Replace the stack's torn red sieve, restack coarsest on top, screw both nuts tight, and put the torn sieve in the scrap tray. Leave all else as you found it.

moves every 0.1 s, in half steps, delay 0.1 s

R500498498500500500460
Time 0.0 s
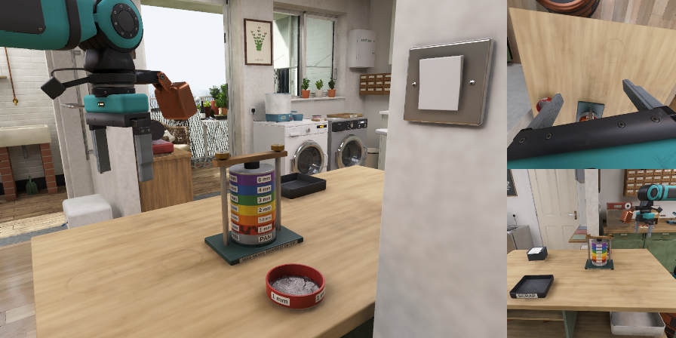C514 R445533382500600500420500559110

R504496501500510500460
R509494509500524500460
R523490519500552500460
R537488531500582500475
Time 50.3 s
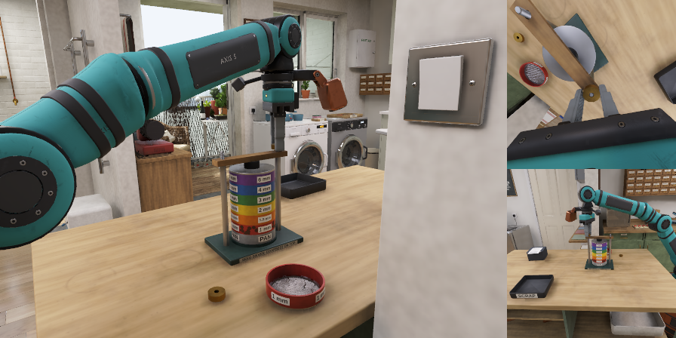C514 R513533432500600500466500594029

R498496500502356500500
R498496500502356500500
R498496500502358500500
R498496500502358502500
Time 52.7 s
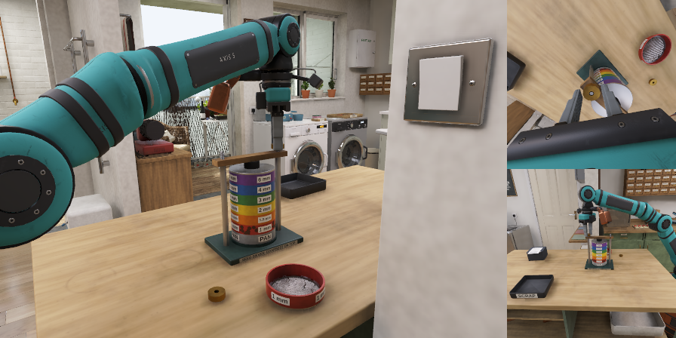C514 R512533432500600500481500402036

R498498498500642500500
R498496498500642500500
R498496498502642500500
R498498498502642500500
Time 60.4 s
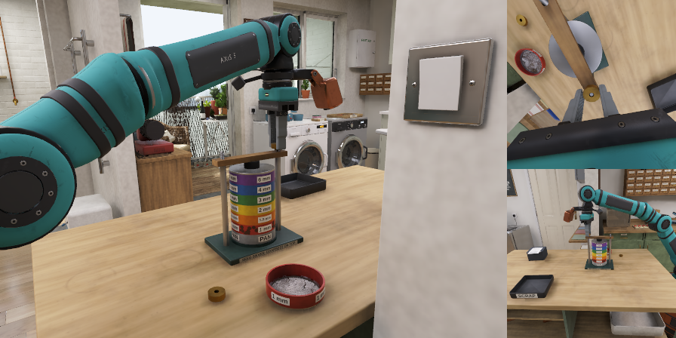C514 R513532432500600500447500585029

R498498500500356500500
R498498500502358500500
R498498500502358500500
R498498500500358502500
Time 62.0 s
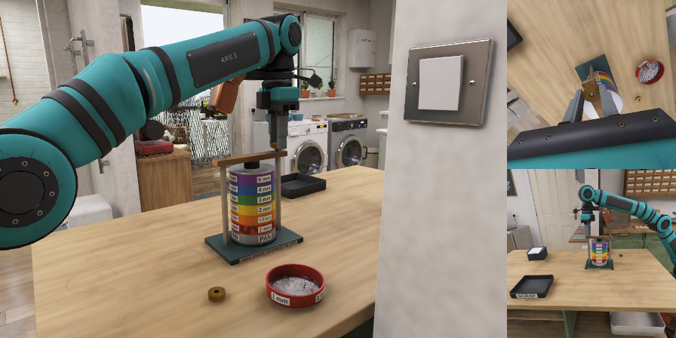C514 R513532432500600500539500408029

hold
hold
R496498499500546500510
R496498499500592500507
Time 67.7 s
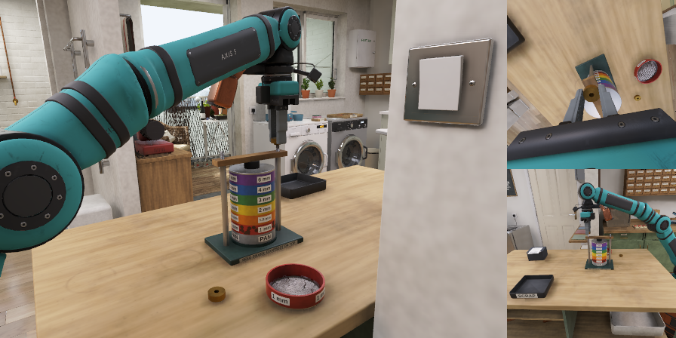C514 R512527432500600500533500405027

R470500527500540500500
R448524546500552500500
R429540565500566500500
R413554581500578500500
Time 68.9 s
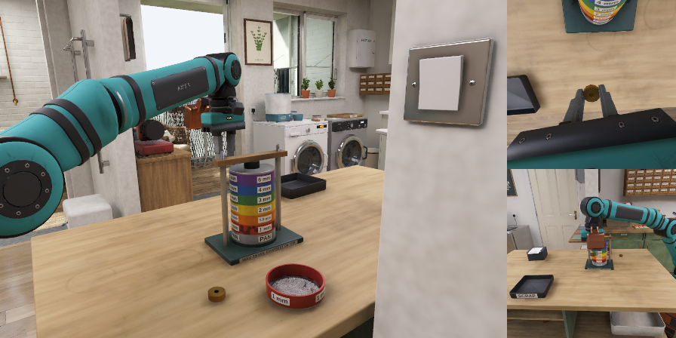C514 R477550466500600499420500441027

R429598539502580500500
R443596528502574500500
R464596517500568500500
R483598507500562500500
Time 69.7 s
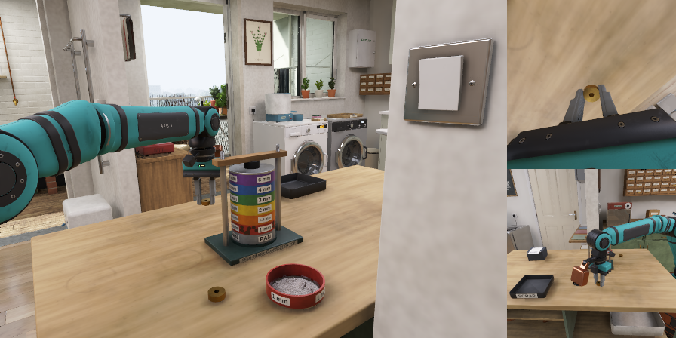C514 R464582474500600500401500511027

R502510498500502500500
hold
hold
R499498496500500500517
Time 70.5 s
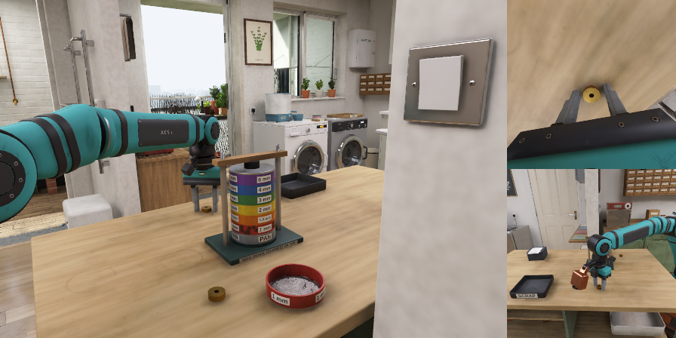C514 R464585474500600500401500513044

R502486498
R502470498
R501444496
R505418489500504500500
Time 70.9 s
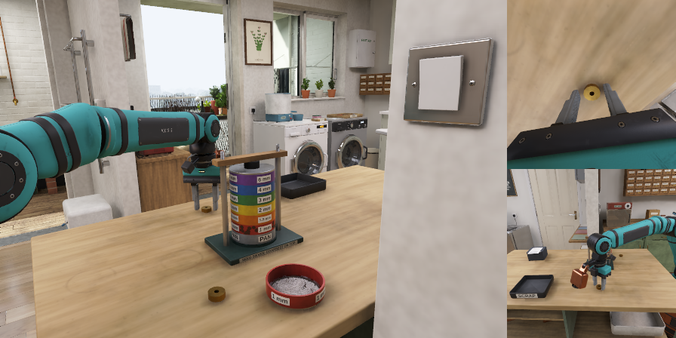C514 R464581474500600500401500513044

R518396471500514500500
R533384449500526500500
R546380429500536500500
R553380418500542500500
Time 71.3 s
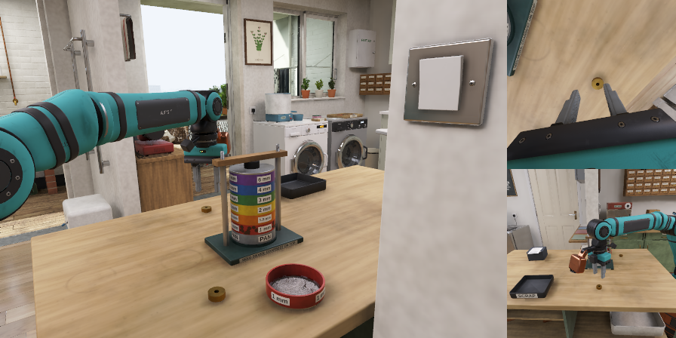C514 R468564467500600500403500524044

R556384413500544500500
R558386411500546500500
R558386409500546500500
R559386409500546500500
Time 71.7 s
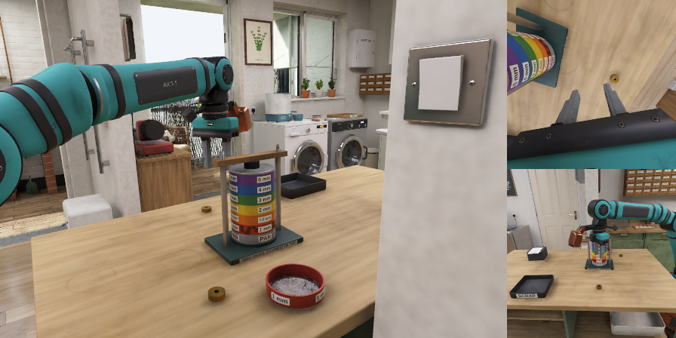C514 R478545453500600500413500548044

R561388406500544500500
R563396402500544500500
R566418397500544500500
R568442395500542500500
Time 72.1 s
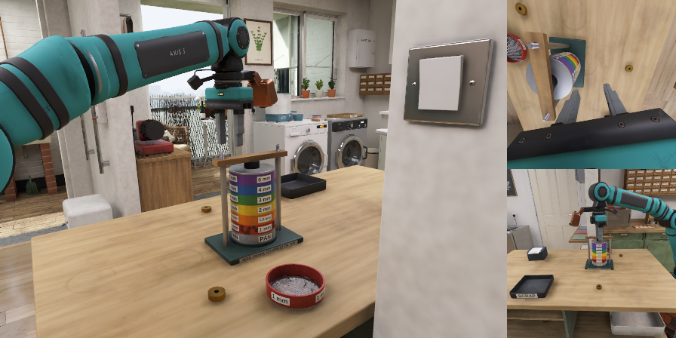C514 R488528438499600501428499569044

R559474405498538500500
R549502422498532498500
R529518451498524498500
R514526474500518498500
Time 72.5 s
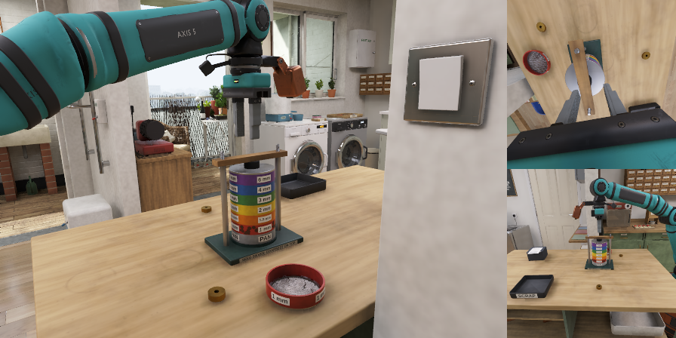C514 R497526424499600500443500582044

R505520489
hold
hold
R498498498500500500500
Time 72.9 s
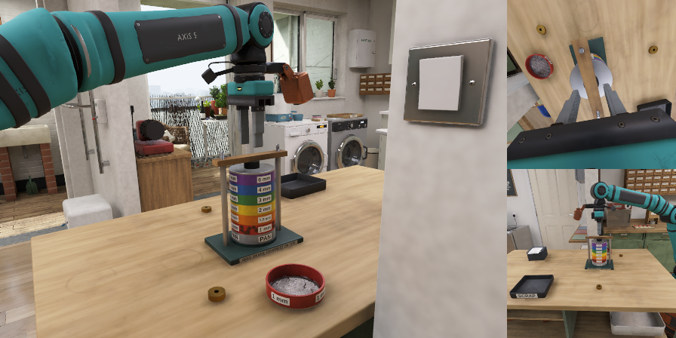C514 R498529423500600500447500585044

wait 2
R500510498
R500524498
R500538498
R500540498
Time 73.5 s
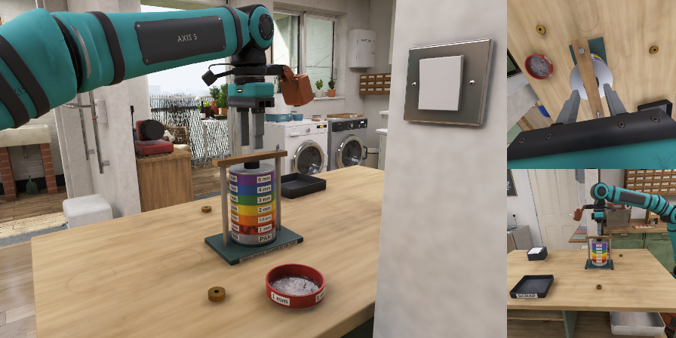C514 R498531423500600500447500585044

R500528498
hold
hold
R498498498
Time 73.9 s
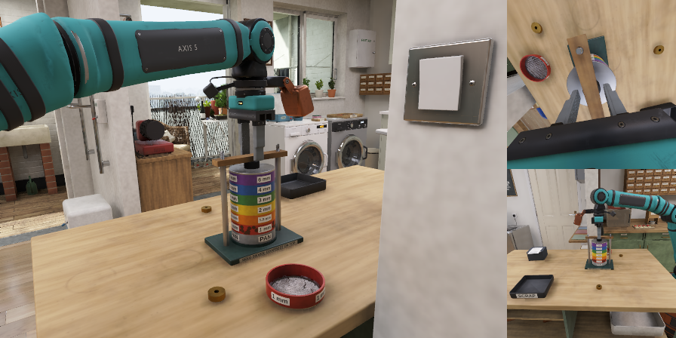C514 R498536423500600500447500585044

R498498498500500500460
R498498498500500500460
R498496498500500500471
hold
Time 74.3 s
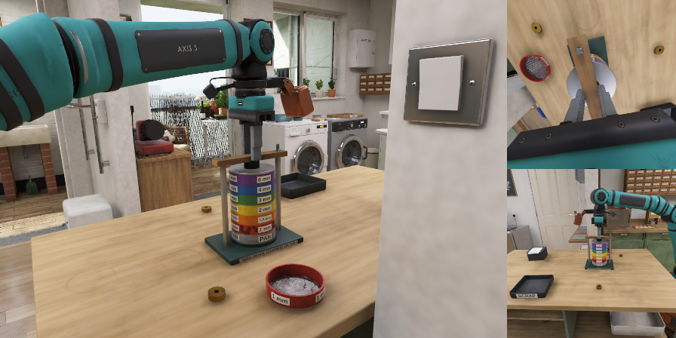C514 R498536423500600500447500585025

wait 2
R500486498
R500470498
R500442498
R497420496
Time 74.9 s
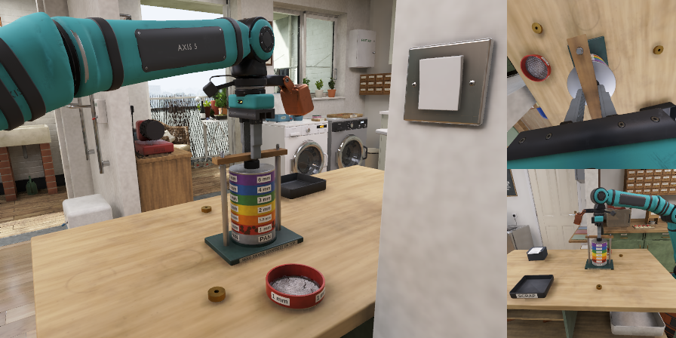C514 R498534423500600500447500585025

R496416484500506500500
R491428467500514500500
R485458438500524500500
R477492412500532500500
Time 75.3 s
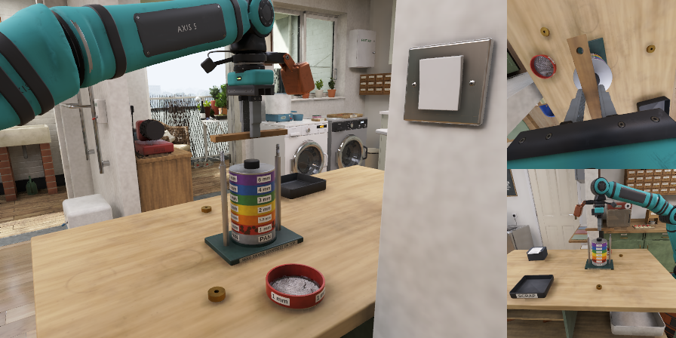C514 R497521420500600500451500587025

R473538401500538500500
R473574399500538500500
R475602400500538500500
R476614402500538498500
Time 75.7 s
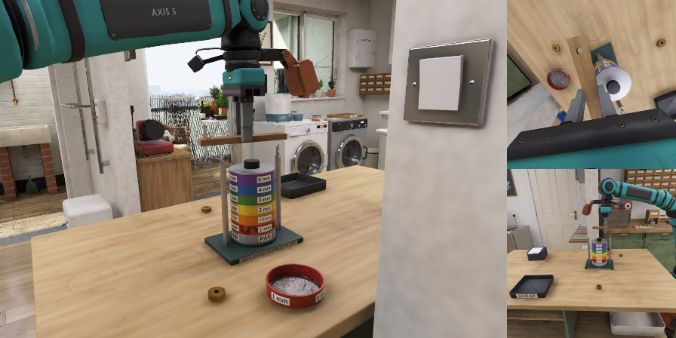C514 R493528404499600500470499595025

R468620408500536498500
R460622417500534498500
R444624435498526500500
R429624458498518500500
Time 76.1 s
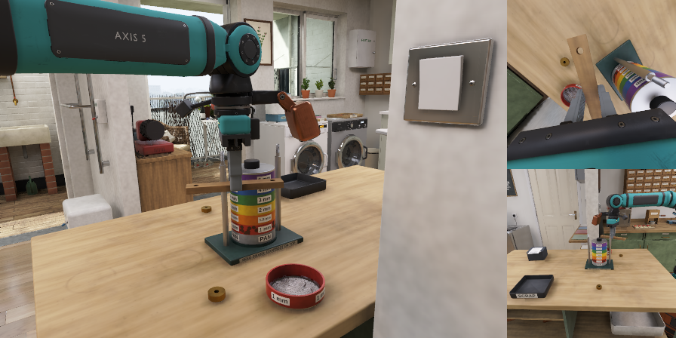C514 R488548390500600501490499600025

R416626480500510500500
R414624494
R431618500
R452608503500500500500
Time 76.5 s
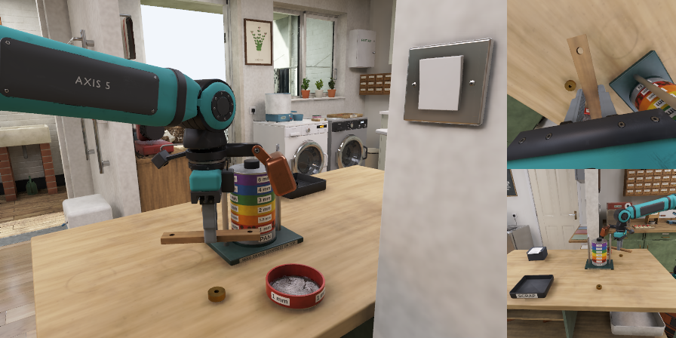C514 R475570386500600500497500600025

R474584502
R486556500
R494528499
hold
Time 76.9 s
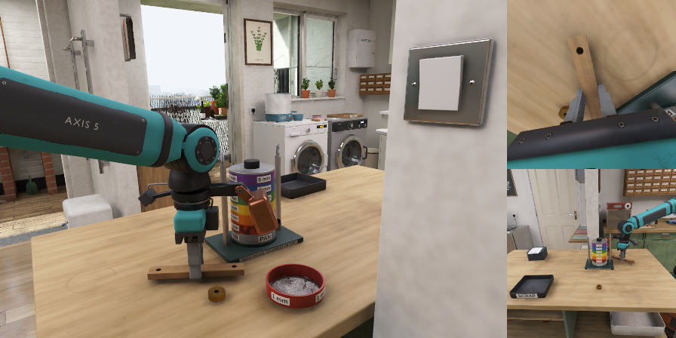C514 R471584387500600500496500600025

R500502498
hold
hold
hold
R500498500500500500519
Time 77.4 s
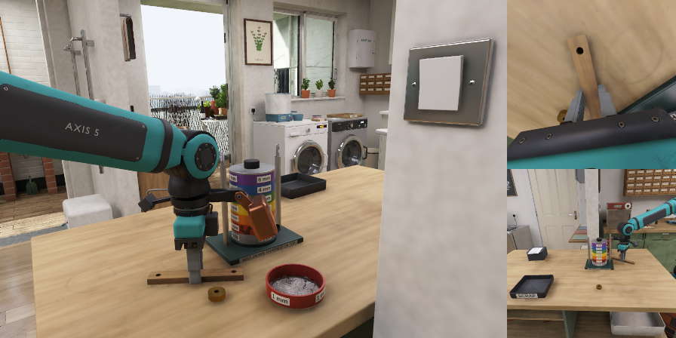C514 R471585387500600500496500600025

hold
hold
hold
R498490498
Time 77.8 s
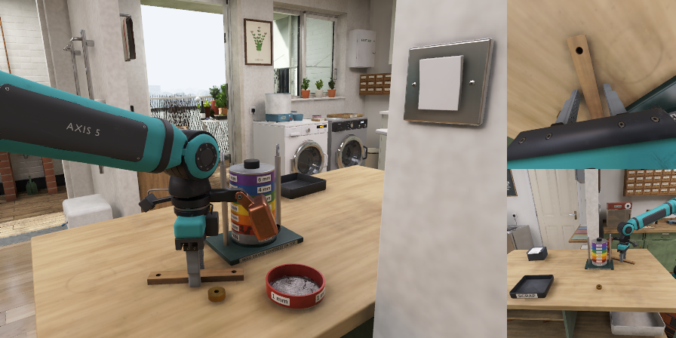C514 R471585387500600500496500600044

R498478498
R500452502500496500500
R505420505500492500500
R512388516500482500540
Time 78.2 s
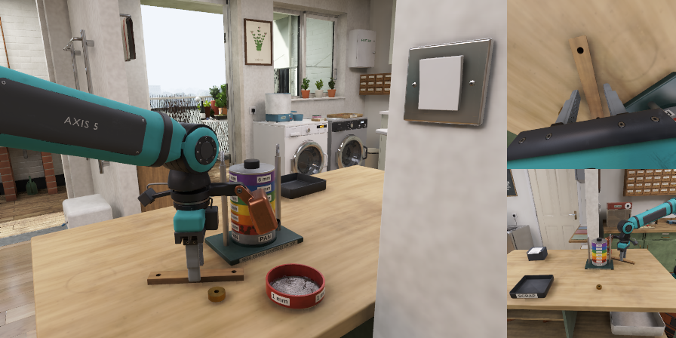C514 R471579387500600500495500600044

R520364525500472500540
R525350535500462500540
R530344542500456500540
R533342546500450500525
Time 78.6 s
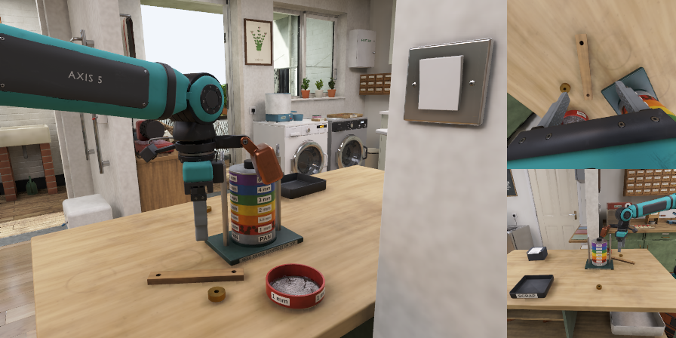C514 R475555392500600500476500597106

R537344549500448500500
R540354555500442500500
R545374560500436500500
R555408575500422500500
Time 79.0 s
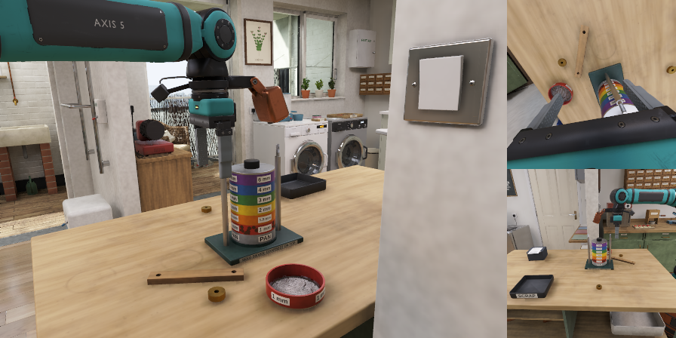C514 R482531401500600500447500585110

R568450591500404500500
R573492601500396502500
R571530597500400502500
R555546575500422500500
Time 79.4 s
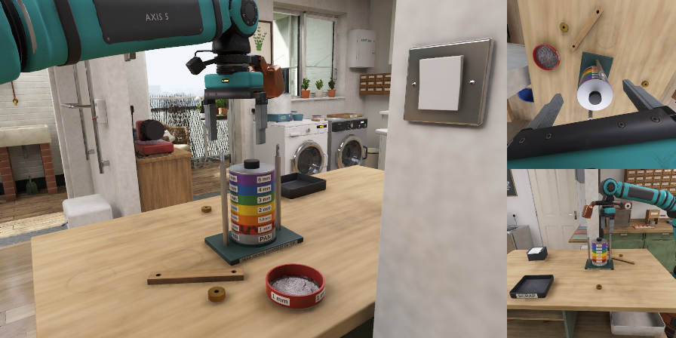C514 R493527417500600500410500544110

R535548545502450500500
R515534522502474500500
R505518505
hold
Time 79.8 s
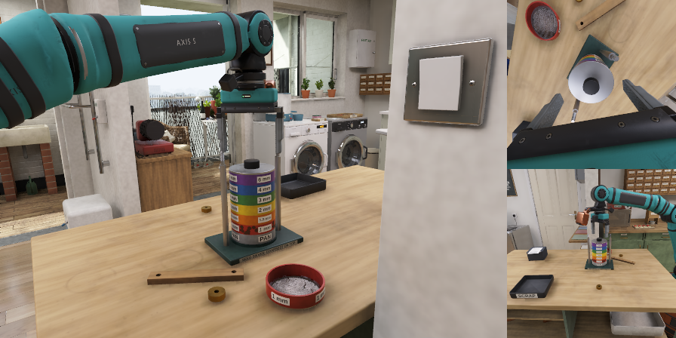C514 R498533423500600500403500523110

R500502500
hold
hold
R498506498
R498518498
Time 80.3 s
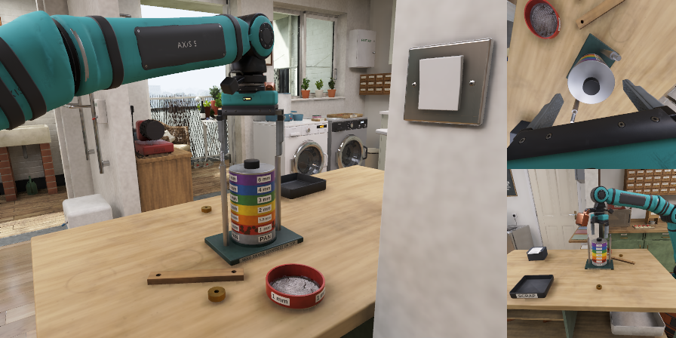C514 R498534423500600500403500522110

R498540498
R500558498
R500570498
R500570498
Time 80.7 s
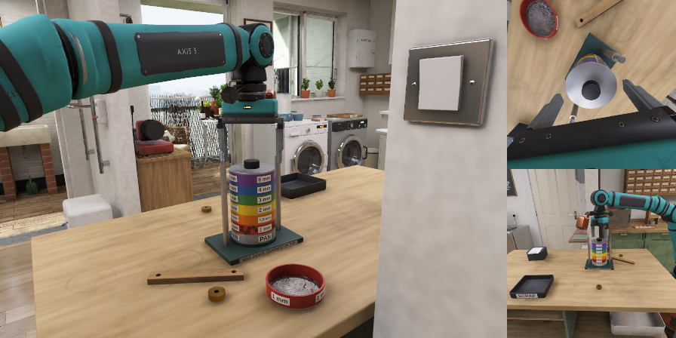C514 R498541423500600500403500522110

R498558498
R498542498
R498522498
hold
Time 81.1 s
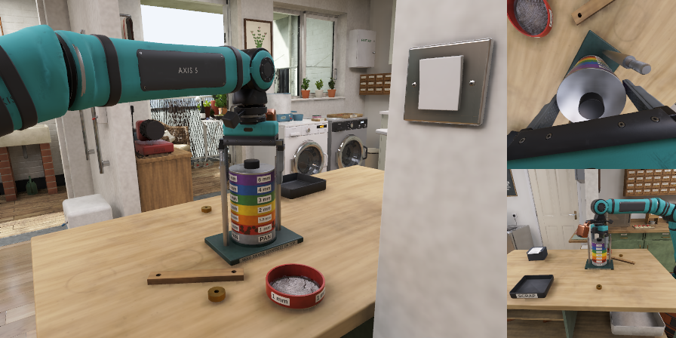C514 R498551423500600500403500522110

hold
hold
R500498498500500500460
R500498498500500500460
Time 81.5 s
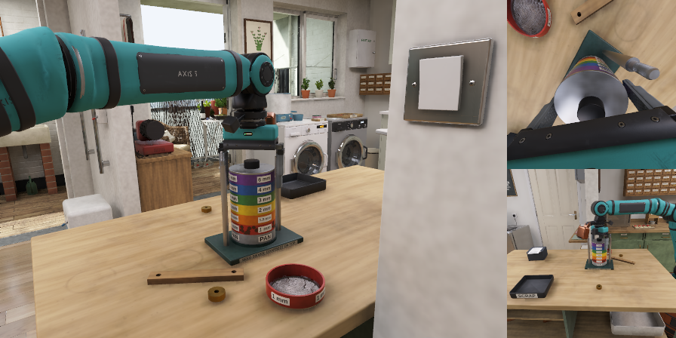C514 R498551423500600500403500522106

R500498498500500500460
R500498498500500500490
R500498498500500500490
R500498498500500500490
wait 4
R498486498
R498468500
R491438509
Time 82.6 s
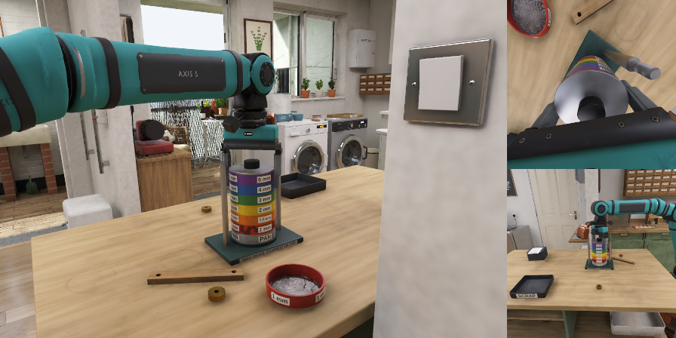C514 R498551423500600500403500522100

R483412523
R472402541
R462412556
R452454572
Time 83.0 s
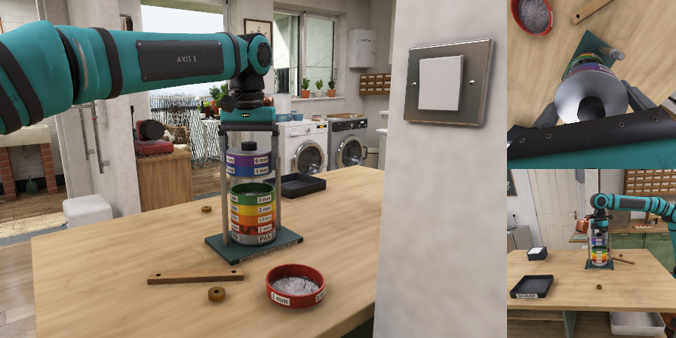C514 R495538427500600500403500523100

R447500578
R438546574500498500500
R428574561500494500500
R416590534500488500500
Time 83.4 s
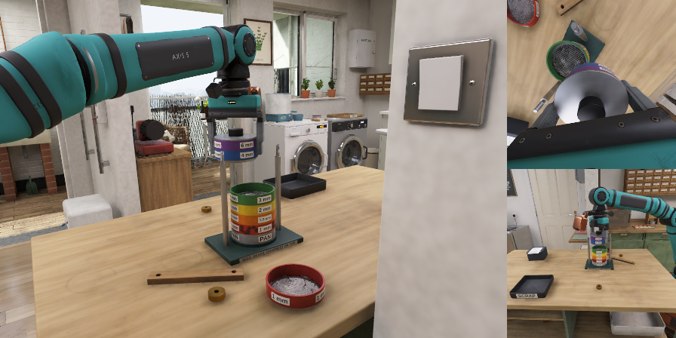C514 R487539440500600500402500522100

R408596509500482500500
R404596490502480500500
R404596480502478500500
R403596474502478500500
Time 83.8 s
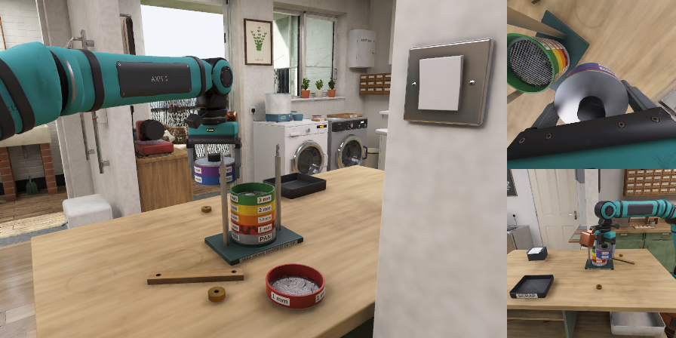C514 R472555442500600500401500512100

R405596473500478500500
R416598476500480502500
R433594481500484502500
R458578488500490502500
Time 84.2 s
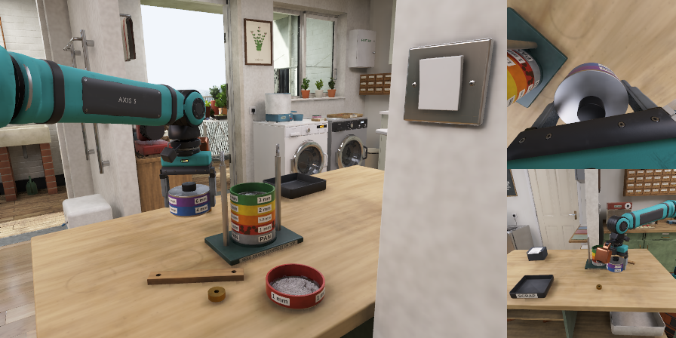C514 R456572439500600500400500500100

R478556491
R491530495500498500500
hold
hold
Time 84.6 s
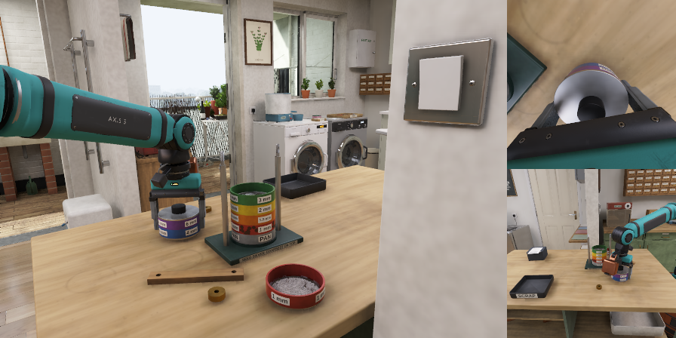C514 R452582438500600500400500497100

hold
hold
R500498498500500500510
hold
hold
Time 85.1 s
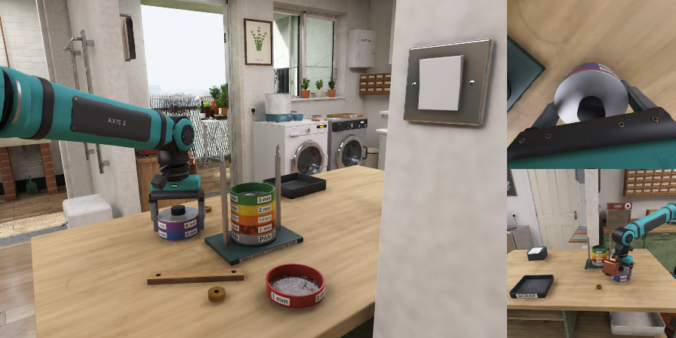C514 R452582438500600500400500497110

hold
R502490498
R502478498
R502454498
R500424498
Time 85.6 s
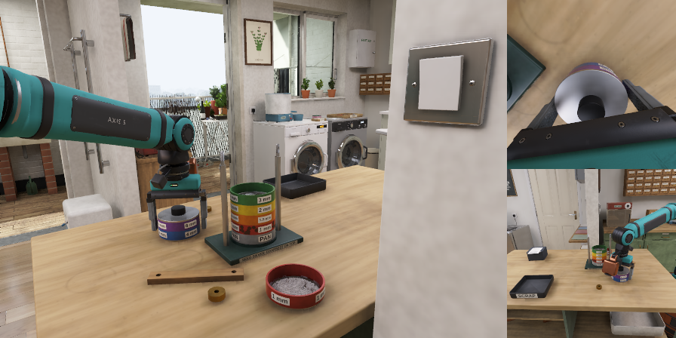C514 R452581438500600500400500497110

R501390496
R503362495
R517350491500502500500
R538350484500506500500
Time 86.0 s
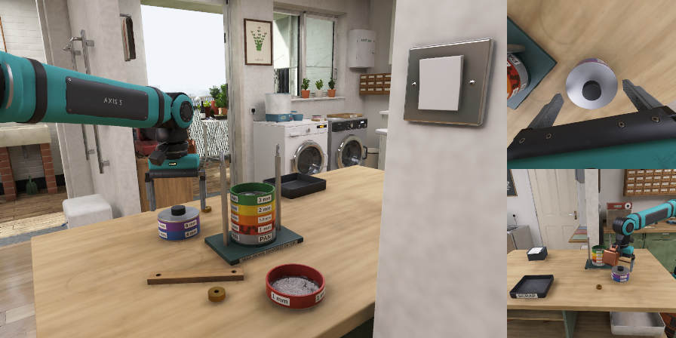C514 R453563437500600500400500497110

R569364476500512500500
R600384465500516500500
R623412458500520500500
R641440453500524500500
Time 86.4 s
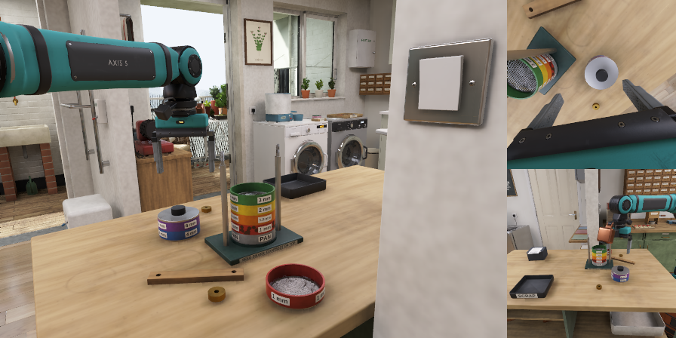C514 R464541434500600500400500503110

R644470451500524500500
R642492451500524500500
R623520458500520500500
R594548466500516498500
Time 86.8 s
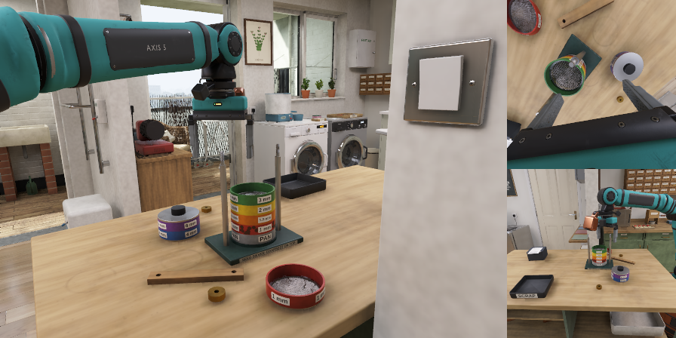C514 R487537426499600500401499517110

R559562477500510498500
R529558488
R509538495
R502520498
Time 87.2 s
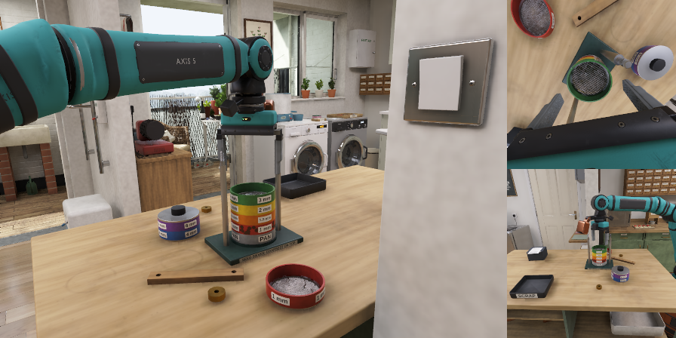C514 R498546423500600500403500522110

R500506498
hold
hold
R498508498
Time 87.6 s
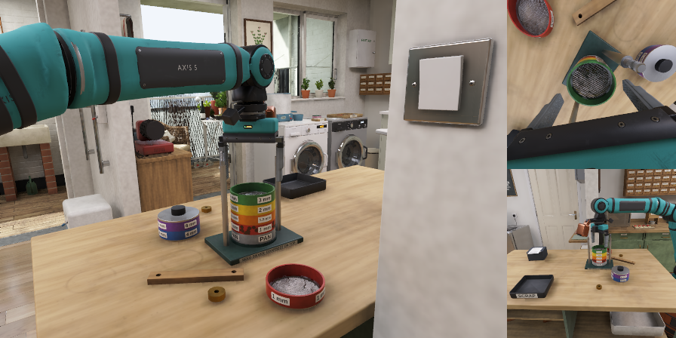C514 R498548423500600500403500522110

R498522498
R498546498
R500566498
R500578498
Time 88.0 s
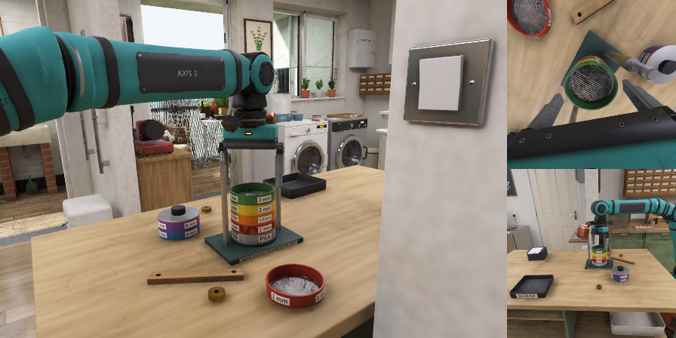C514 R498554423500600500403500522110

R500582498
R498568498
R498550498
R498526498500500500500
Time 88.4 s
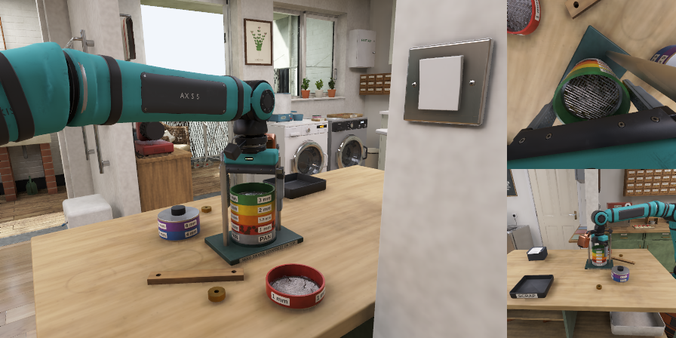C514 R498566423500600500403500522110

hold
hold
R500498498500500500460
R500498498500500500460
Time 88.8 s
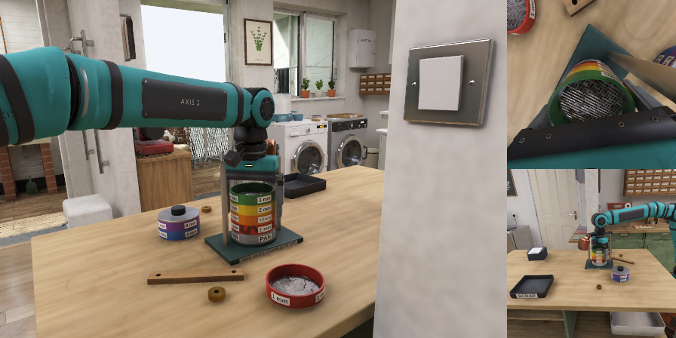C514 R498568423500600500403500522104

R500498498500500500460
R500498498500500500490
R500498498500500500490
R500498498500500500490
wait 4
R498486498
R498470500
R496440503
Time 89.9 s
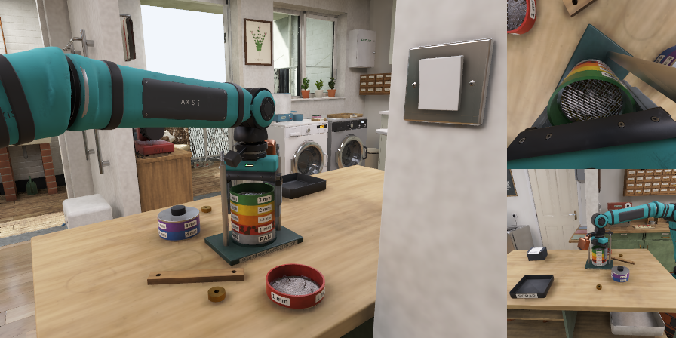C514 R498568423500600500403500522100

R493412507
R488388514
R483376523
R480374529
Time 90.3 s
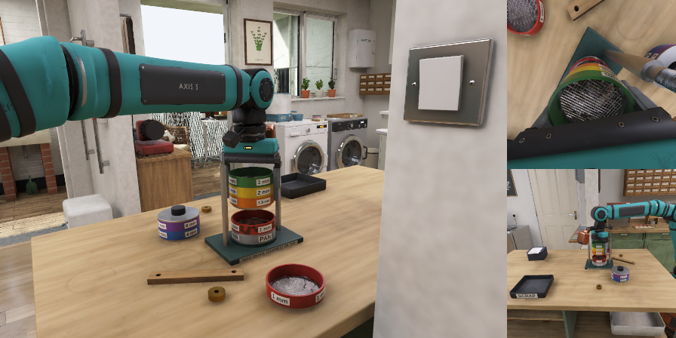C514 R497554424500600500403500522100

R477384534
R471412539
R468450545
R467502549
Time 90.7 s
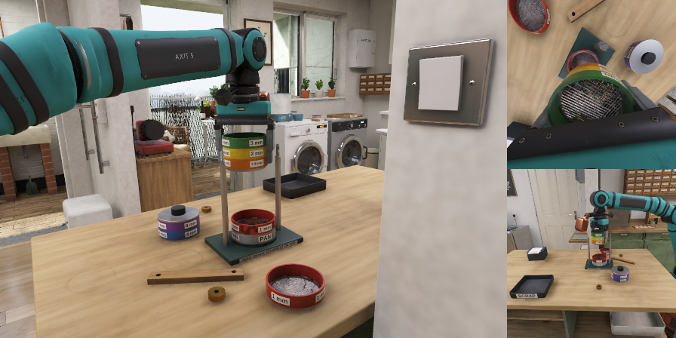C514 R493536430500600500403500522100

R465544554
R464580556
R463600554
R466608556
